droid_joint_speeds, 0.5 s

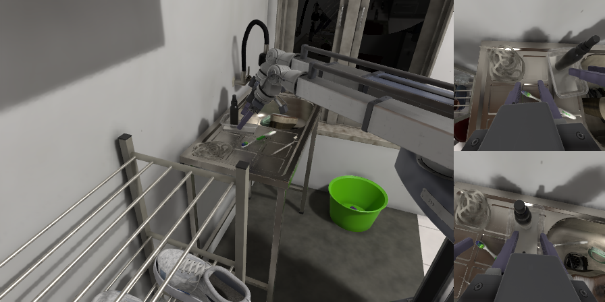R joints 68 126 110 21 -72 -43, 395 -797 859, 43 -16 -89, -46 -89 -6, 46. L joints -68 188 212 -15 -61 43, 441 -662 871, 40 -37 -84, -52 -85 12, 36. Torso joints 582. Camera 690 312 1387, -16 -83 -54, -98 20 -1

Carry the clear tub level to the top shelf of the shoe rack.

[0.14, 0.019, 0.019, 0.35, -0.03, -0.13, 0.42, -0.10, 0.077, 0.043, -0.16, 0.03, 0.32, 0.55, 0.000]
